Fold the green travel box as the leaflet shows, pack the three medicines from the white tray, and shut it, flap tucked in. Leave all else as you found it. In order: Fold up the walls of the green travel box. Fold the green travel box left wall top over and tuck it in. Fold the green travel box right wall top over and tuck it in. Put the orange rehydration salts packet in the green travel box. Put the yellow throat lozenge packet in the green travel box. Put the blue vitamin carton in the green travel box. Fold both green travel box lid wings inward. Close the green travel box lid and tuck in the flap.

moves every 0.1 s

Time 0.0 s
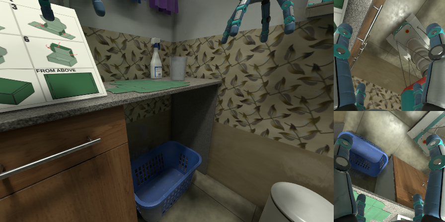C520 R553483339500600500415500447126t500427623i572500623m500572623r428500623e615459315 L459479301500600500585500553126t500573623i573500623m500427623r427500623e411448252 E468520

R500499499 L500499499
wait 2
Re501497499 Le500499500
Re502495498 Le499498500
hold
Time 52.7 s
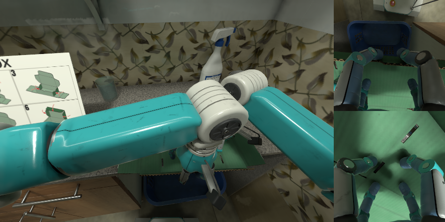C544 R538592307495600503400495504051t500467623i530500623m500532623r469500623e575543242 L517585281500600500440500420070t500527626i522500625m500444623r444500623e448532262 E500545

Rt500500501 Lt500500499i497500500
Ri509500502 Lt500493497i500500498m500516500r518500500
Ri509500502 Lt500491497i503500498m500516501r515500502
Ri509500502 Lt500494498i503500498m500512502r512500502
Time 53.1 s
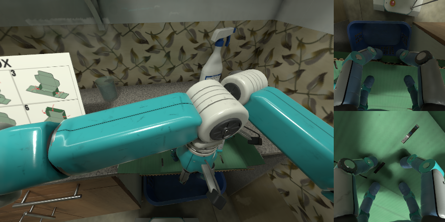C544 R538592307495600503400495504051t500468624i530500623m500532623r469500623e575543241 L517585281500600500440500420054t500523624i524500624m500456624r456500624e448532262 E500545

Rt500500501i510500502 Li495500498m500512502r511500502
Lt500495498i489500497m500512501r512500501
Lt500493497i485500496m500513500r513500500
Ri510500502 Lt500492497i485500495m500514499r514500499
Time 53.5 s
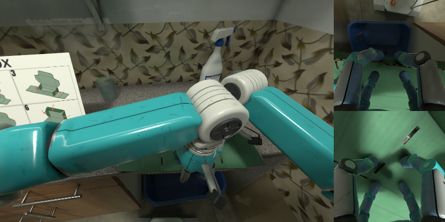C544 R538592307495600503400495504050t500468624i531500623m500532623r469500623e575543242 L517585281500600500440500420037t500518622i519500623m500468625r468500625e448532262 E500545

Lt500494497i485500494m500514498r514500498
Rt500499500 Lt500499500i489500495m500513498r514500498
Lt500504502i494500496m500513497r513500497
Lt500505502i499500497m500513497r513500496
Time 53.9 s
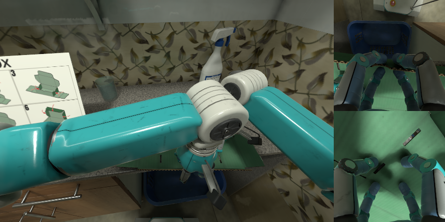C544 R538592307495600503400495504049t500469623i532500623m500532623r469500623e575543241 L517585281500600500440500420021t500517622i515500622m500483623r484500623e448532262 E500545

Li504500499m500513497r513500496
Lt500502501i508500500m500512496r512500496
R501503499t500505500i495500501m500493500r505500500 Lt500496501i503500502m500502502r501500502
R500493501501498501500i491500500m500490500 Li503500501m500501502r500500503
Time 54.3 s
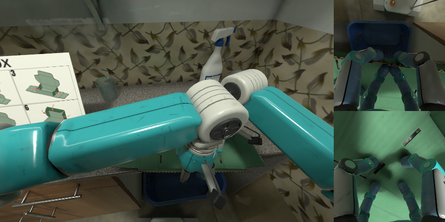C544 R538591306495600502400495504045t500470623i531500624m500529623r470500623e575543242 L517585281500600500440500420013t500518624i522500623m500491622r492500622e448532261 E500545

R498487508503495501500t500505500i495500500m500494501r505500500 L501498501t500495500i502500501m500501502r500500503
R494488520505490501500t500505500i494500499m500496500r505500500 Lt500499499m500505500r498500501
R491493527506486501500t500505500i495500500m500497500r505500500 Li501500500m500506500
R490496530507485501500t500504498i494500498m500494498r506500498 Lt500492496i492500497m500507496r507500496
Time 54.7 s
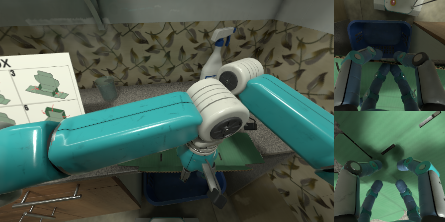C544 R535588314493599508401494489034t500476623i524500623m500524623r475500623e575541248 L518584281500600501440500420012t500518624i523500623m500493624r490500623e448532262 E500545

R489497531508484501500t500516493i477500490m500477489r522500490 Lt500479490i475500488m500522483r525500484
R489497531508484501500t500504499i494500498m500495498r505500498 Lt500470481i463500474m500534466r536500468
R489497531507484501500t500509496i487500494m500488494r513500494 Lt500470478i463500470m500537459r539500460
R489496532507484501500t500492504i511500505m500512506r490500505 Lt500474480i467500473m500535462r537500462
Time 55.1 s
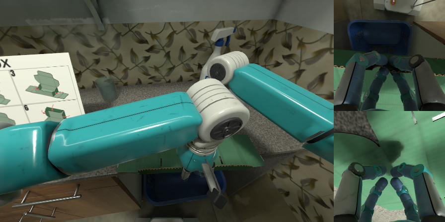C544 R530587330488598517408496462011t500486619i510500618m500511618r488500618e575536258 L517584281500600501440501420000t500509621i512500619m500495622r494500622e448532261 E500545

R490496532508485501500m500510505 Lt500476481i471500477
R490497531508485501500r490500505 Lt500477482i472500478
R489497530507484501500t500497501
R489496531507484501500
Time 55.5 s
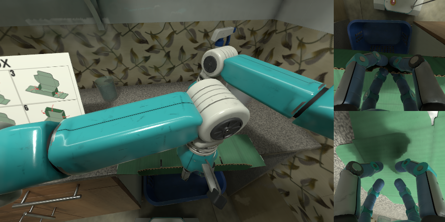C544 R525586345482595524420500440029t500478623i521500623m500521623r479500623e572529268 L517584281500600501440501420000t500509621i512500619m500495622r494500622e448532261 E500545

R489496532508484501500
R489497531508484501500 L500499499499500500500t500478483i473499479m499535461r537500461
R492497524506488500500
R496497512503494500500
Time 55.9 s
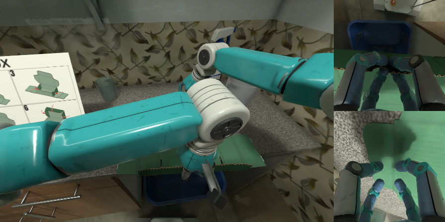C544 R521585357476593529434506425030t500478623i522500623m500521623r479500623e566519277 L518584281500600500439500420000t500509621i512500619m500495622r494500622e448532261 E500545

Lt500477482i472499478m500535463r536500463
Lt500477483i472499479r537500462
Li472499479m500535462r536500463
Li473499479r537500462
hold
L499499498
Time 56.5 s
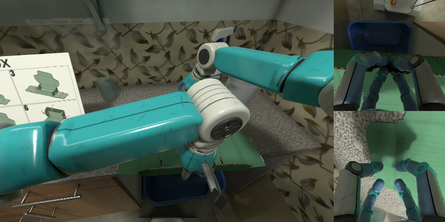C544 R521585357476593529434506425030t500478623i522500623m500521623r479500623e565519278 L518584281500600500439500420000t500509621i512500619m500495622r494500622e448532261 E500545

R500499498 Lt499478484i473499480m500536461r537500461
Li473499480m500535463r537500460
hold
hold
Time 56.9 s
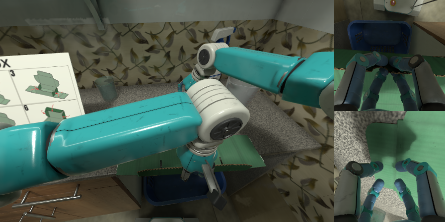C544 R521585357476593529434506425030t500478623i522500623m500521623r479500623e565519278 L517584281500600500439500420000t500509621i512500619m500495622r494500622e447532261 E500545

R500501500 L497500497499498500500i473499480r538500459
R500503500 L494499494499496500500
R499504499 L493499494500494500500r538500458
R500504499 L494499495500494500500
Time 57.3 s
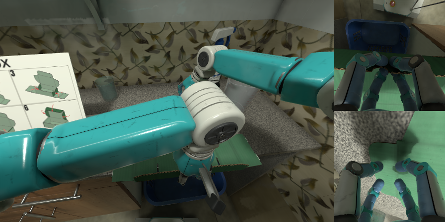C544 R521587357476593529434506425030t500478623i522500623m500521623r479500623e564518278 L515584279500600501445500417000t500509621i512500619m500495622r494500622e445534260 E500545

R500502499 L497499496
Lt499478484i474499481r538500457
hold
Lt499478484r538500456
hold
R500503499
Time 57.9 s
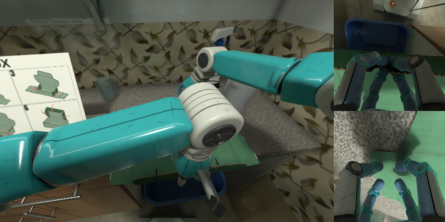C544 R521588357476593529434506425030t500478623i522500623m500521623r479500623e564518278 L515584279500600500446500416000t500509621i512500619m500495622r494500622e445534259 E500545

R500507499 Li474500482r538500455
R500508499
R500507500 Lt499479485r538500454
R501505499
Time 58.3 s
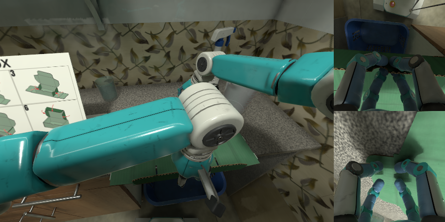C544 R521591357476593529434506425030t500478623i519500621m500521623r479500623e562517279 L515584279500600501446500416000t500509621i512500620m500495622r494500622e445534259 E500545

hold
Ri505500503 Lt499479485i475500483r539500453
Ri507500503
Ri508500504 L500497500
L500486505501499500500t499479485r539500452
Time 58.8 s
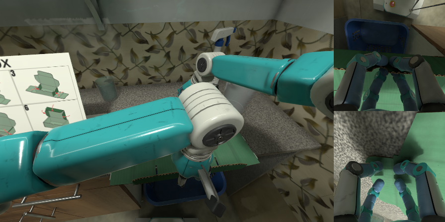C544 R521592357476593529434506425030t500478623i517500621m500521623r479500623e561517279 L515584279500600501446500416000t500509621i512500620m500495622r494500622e445534259 E500545

Ri509500504 L499474510503499501500
Ri510500504 L498469514504499501500t499477482i473500479r536500463
Ri512500504 L497468517504500501500t499479484i474500480m501536458
Ri513500505 L497469519504500501500t499480485i474500481m500536459r537500460
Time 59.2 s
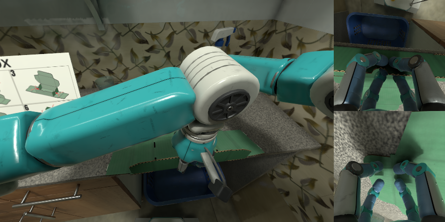C544 R521591357476592529434506425030t500478623i517500621m500521623r479500623e561517279 L514574283499600505446504416000t500508620i512500620m500495622r494500622e445531264 E500545

L497471522504499501500
Ri514500505 L496474526504499501500
R501503498i515500505 L496477529504499502500t499481486i474500482m500536458r537500459
Ri515500505 L495480532504499502500
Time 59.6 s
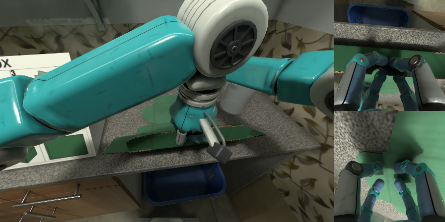C544 R521591357476592530434507425030t500478623i518500622m500521623r479500623e561517279 L513561293498600509445507417000t500508620i512500620m500495622r494500622e446526270 E500545

Ri516500505 L495484535504499501500
Ri516500504 L494489537t499481487i475500483m500537457r538500458
Ri517500504 L494494538
Ri517500504 L493499538502498501500t499482488m500537456r538500457
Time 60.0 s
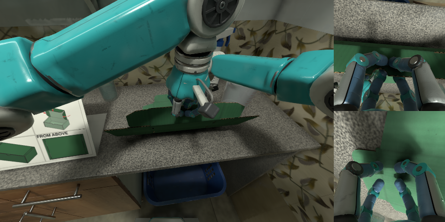C544 R521591358475592530434506425030t500478623i519500623m500521623r479500623e561517280 L511555307498599511444508417000t500508620i512500620m500495622r494500622e446520277 E500545

Ri517500504 L493503538
Ri518500504 L493508537501498501500
L493515536500498501500t499482488i475500485m500537455r538500456
Ri518500504 L493523534499498501500t500478482i470500475m500535463r536500463
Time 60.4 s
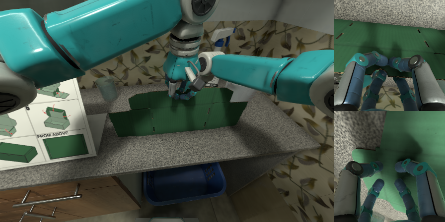C544 R521591358475592530434507425030t500478623i521500623m500521623r479500623e561517280 L510555323498599512445509417000t500508620i512500619m500495622r494500622e448514282 E500545

L493528529498498501500
L494525514498499501500
R502503498i518500505 L496517499
R502490497499501500500 L498507484499499501500
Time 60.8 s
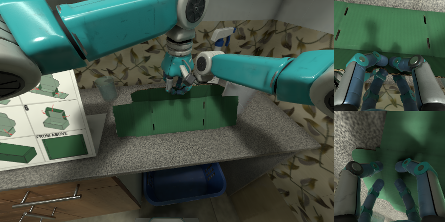C544 R521591357475592529434506425030t500478623i521500622m500521623r479500623e561517279 L509559331498599513445510417000t500508620i512500619m500495622r494500622e450510283 E500545

R503474497498502499500 L500500473
R502460497498503499500i510500502 L502495469500499501500
R501453496497505499500i492500498 L504493468e494511493
R507454494495507500500i486500496 L504495468
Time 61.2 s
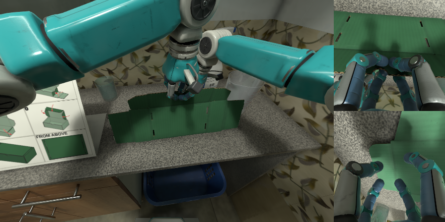C544 R522576356478594527430504428030t500478623i537500627m500521623r479500623e568519278 L509555319497599514445510417000t500508620i511500619m500495622r494500622e447515281 E500545

R513457494494507501500i485500496e512498502 L504498469500499500500
R521461491493507501500 L503501469
R529464488492507502500 L503504468499500500500
R533466486492508503500 L504507468
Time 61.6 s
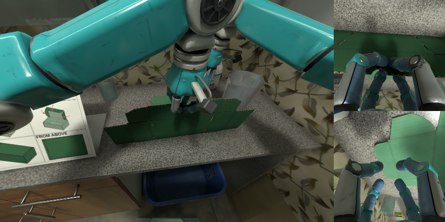C544 R531559352479596520423496437030t500478623i523500623m500521623r479500623e576518278 L511555306498599514446510417000t500508620i511500619m500495622r494500622e446520276 E500545

R533469484492509503500 L504510469e498509492
R534478480492509502500 L504513471498499500500e494503499
R535486477491510502500 L503516473497499500500e494501501
R537492473490512502500e526507486 L503519475497500500500e496505496
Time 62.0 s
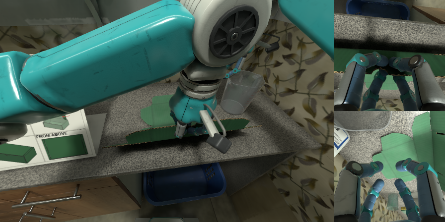C544 R546549343477597511414486450030t500478623i522500623m500521623r479500623e586520275 L513560293497599512446508416000t500508620i511500619m500495622r494500622e444522275 E500545

R537496470490513502500e536503484 L503521477496500499500e497510490
R534501469491512501500e542498483 L502523479496500499500
R530506468491511501500e542496481 L502525482496500499500
R523515466490511500500e538496479 L502527485496500499500
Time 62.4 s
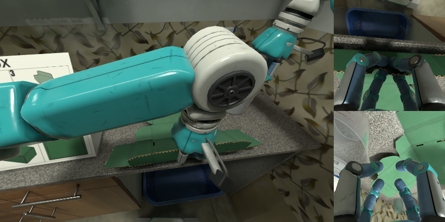C544 R561549330476597502407478470030t500478623i522500623m500521623r479500623e603520267 L514571284498600507446505416000t500508620i511500619m500495622r494500622e443527270 E500545

R516524466490511499500e534495479 L501528488496500499500
R512529469491509499500e525499479 L501529491495500499500
R509533473493507500500e512507479 L500527494495500499500
R504539482495505500500 L500517496
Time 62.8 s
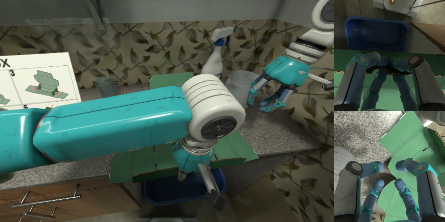C544 R566562316477597493404476487030t500478623i522500623m500521623r479500623e614521257 L514583280499600501446500416000t500508620i511500619m500495622r494500622e443530266 E500545

R501539491497502499500
R500525496
R500508499499500500500
hold
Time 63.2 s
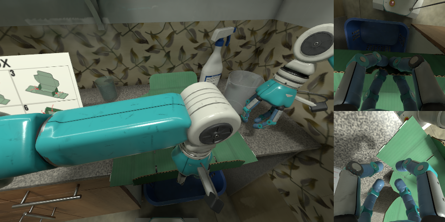C544 R567574313477597490403476489030t500478623i522500623m500521623r479500623e612524254 L514585280499600501445500416000t500508620i511500619m500495622r494500622e444531265 E500545

hold
hold
hold
Re494507497
Re484516493
